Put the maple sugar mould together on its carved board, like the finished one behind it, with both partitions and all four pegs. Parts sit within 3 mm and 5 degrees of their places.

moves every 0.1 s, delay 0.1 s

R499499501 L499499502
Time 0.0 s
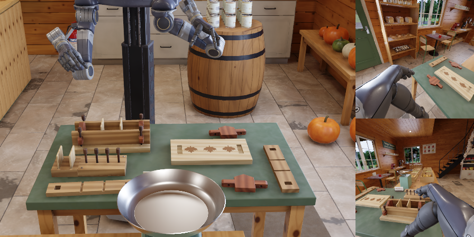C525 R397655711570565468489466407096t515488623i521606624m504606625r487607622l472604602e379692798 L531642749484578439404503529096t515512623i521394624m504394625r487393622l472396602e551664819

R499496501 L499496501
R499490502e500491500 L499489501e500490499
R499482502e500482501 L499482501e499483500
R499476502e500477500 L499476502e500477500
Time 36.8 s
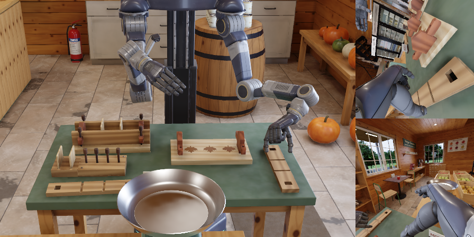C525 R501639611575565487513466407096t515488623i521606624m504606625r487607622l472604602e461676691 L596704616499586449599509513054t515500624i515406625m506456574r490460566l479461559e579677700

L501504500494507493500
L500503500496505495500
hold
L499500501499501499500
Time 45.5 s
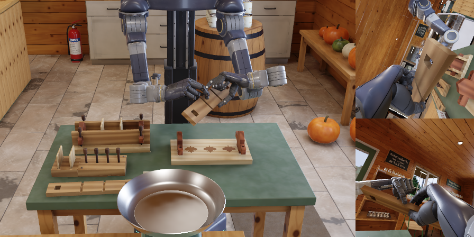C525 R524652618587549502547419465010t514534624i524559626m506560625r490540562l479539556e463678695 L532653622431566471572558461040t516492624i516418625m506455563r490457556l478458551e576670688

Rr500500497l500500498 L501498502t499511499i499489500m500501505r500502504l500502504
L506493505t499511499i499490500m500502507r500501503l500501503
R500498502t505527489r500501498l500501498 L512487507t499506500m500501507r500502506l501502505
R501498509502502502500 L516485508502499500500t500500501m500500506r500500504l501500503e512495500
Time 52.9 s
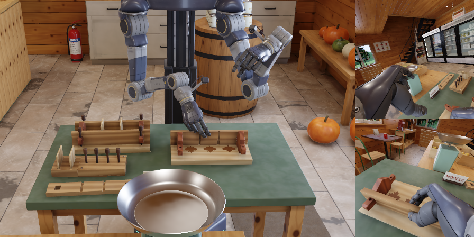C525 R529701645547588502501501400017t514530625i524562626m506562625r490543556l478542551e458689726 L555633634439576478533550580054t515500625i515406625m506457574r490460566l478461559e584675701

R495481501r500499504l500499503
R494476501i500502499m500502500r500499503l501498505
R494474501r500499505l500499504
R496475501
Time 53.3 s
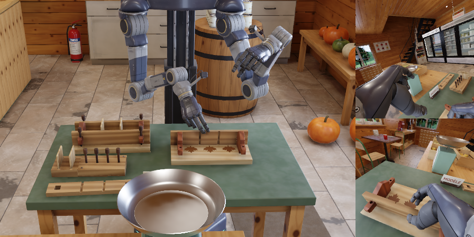C525 R527694645547588502501501400030t515524625i524570626m506569625r490541560l478540555e459688724 L555633634439576478533550580054t515500625i515406625m506457574r490460566l478461559e584675701

R498480501r500501503l500500502
R499488501r500500502
hold
hold
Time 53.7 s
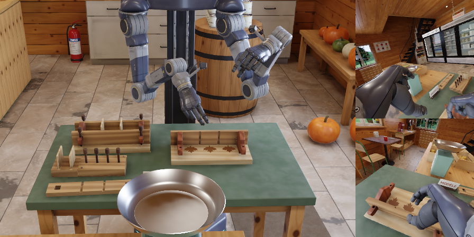C525 R526686645547588502501501400030t515524625i524570625m506570625r490540566l478539559e462688720 L555633634439576478533550580054t515500625i515406625m506457574r490460566l478461559e584675701

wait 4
R499500501
hold
R499500501
hold
hold
Rt500496501i499505502m500496498
Rt500485502i497517503m499483487
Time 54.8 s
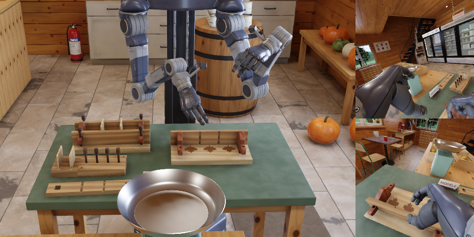C525 R526686645547588502501501400031t515524625i524570625m506570625r490540566l478539559e462688720 L555633634439576478533550580054t515500625i515406625m506457574r490460566l478461559e584675701

Rt500474500i496528500m499474467
Rt500471497i495528496m500482462
Rt500479497i494518496m501493467
Rm501498485
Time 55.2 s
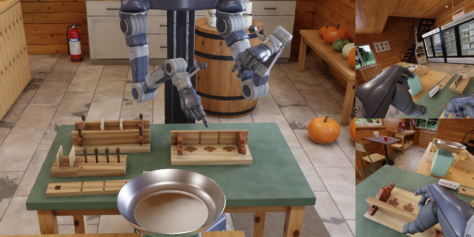C525 R526686645547588502501501400062t515495625i519601625m505544587r490540566l478539559e462688720 L555633634439576478533550580054t515500625i515406625m506457574r490460566l478461559e584675701

Rm501499494
Rm500500497
R498499500t500508501i500496501m500501497
R492496495499500501500t500509501i500488502
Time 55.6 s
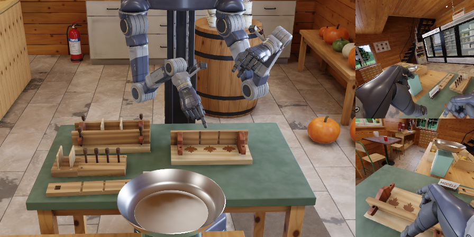C525 R526686645547588502501501400068t515491624i515604624m506543575r490540566l478539559e462688720 L555633634439576478533550580054t515500625i515406625m506457574r490460566l478461559e584675701

R484493489499500504500t500508501i500492501
R475494482500500507500t500501500
R468497475500499510500t500508501i500493501m500500499r500500499
R464500471499499512500t500502500i500498500m500499500r499500500
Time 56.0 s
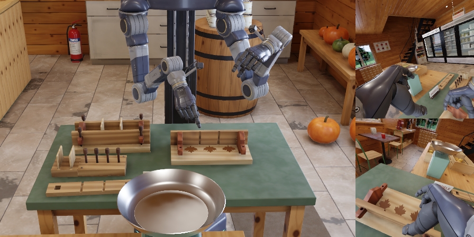C525 R516684637538592501501501400055t515499625i515594626m506544574r490540566l478539559e464686715 L555633634439576478533550580054t515500625i515406625m506457574r490460566l478461559e584675701

R461503470499499514500t500508501i500491501m500500499r500500499
R460504469499499514500t500498499i500502499m500500501r500500501
R461505469499499514500
R461506469499500515500
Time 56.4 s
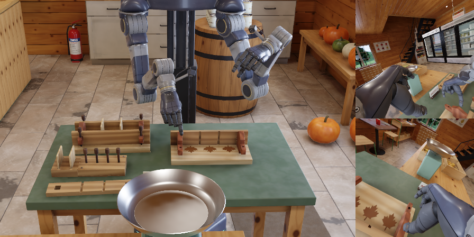C525 R501686625521598501503500400050t515502625i515591626m506543574r490540566l478539559e464684708 L555633634439576478533550580054t515500625i515406625m506457574r490460566l478461559e584675701

R461507469499500515500
R461507469499499515500
R461508470498499515500
R461509470498499514500
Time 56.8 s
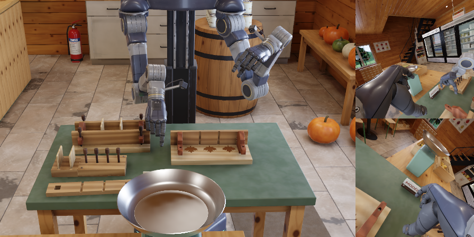C525 R481690609495600500504500400054t515499624i515594625m506543575r490540566l478539559e462680698 L555633634439576478533550580054t515500625i515406625m506457574r490460566l478461559e584675701

R462510470499499514500
R462510470499499515500
R462510470498499515500
R462511470498499515500
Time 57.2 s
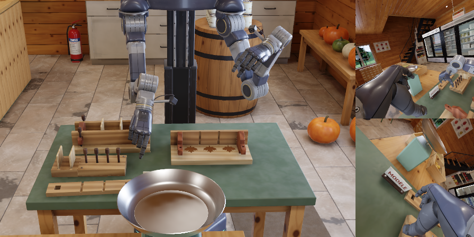C525 R463695595473596499506500400054t515499624i515594625m506544575r490540566l478539559e459676691 L555633634439576478533550580054t515500625i515406625m506457574r490460566l478461559e584675701

R462512470498499515500
R462513470498499514500
R463514471498499514500
R466515474498499513500
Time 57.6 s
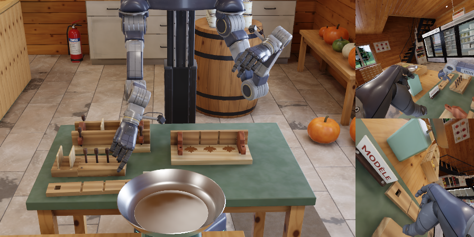C525 R446700582453588497507501400054t515499624i515594625m506544575r490540566l478539559e455671684 L555633634439576478533550580054t515500625i515406625m506457574r490460566l478461559e584675701

R470515478498500511500
R478513485499500508500
R486511491499499505500
R493506496
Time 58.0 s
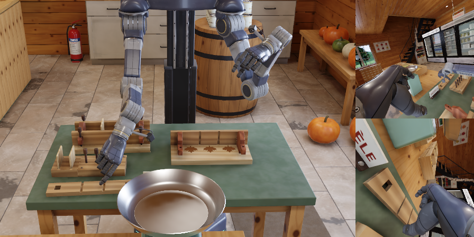C525 R435706574442582496508501400054t515499624i515594625m506544575r490540566l478539559e453667680 L555633634439576478533550580054t515500625i515406625m506457574r490460566l478461559e584675701

hold
hold
hold
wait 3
R501499501
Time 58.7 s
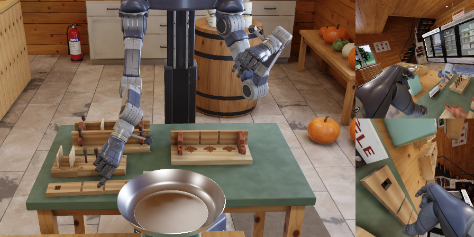C525 R434707573442581495508500400054t515499624i515594625m506544575r490540566l478539559e452667679 L555633634439576478533550580054t515500625i515406625m506457574r490460566l478461559e584675701

hold
hold
hold
R497505501
